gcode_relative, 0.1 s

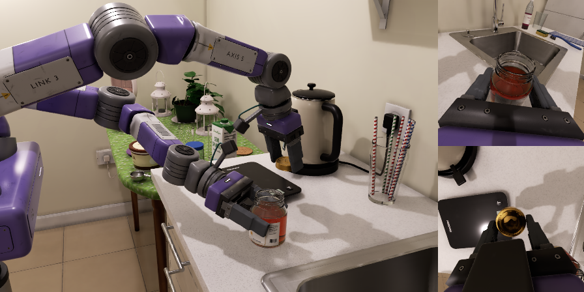R 687 -122 117, 29 7 -96, 23 -97 0, 58. L 574 -271 74, 58 -77 -26, -80 -60 0, 70. Camera 266 -827 453, 32 88 -35, 94 -34 0

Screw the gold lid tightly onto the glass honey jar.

T1 G91 G1 X-5.4 Y9.9 Z12.6 A-0.1 B-0.1 C6.6 S40.0
T2 G91 G1 X1.5 Y19.5 Z3.3 A0.0 B-0.1 C-1.4 S48.1
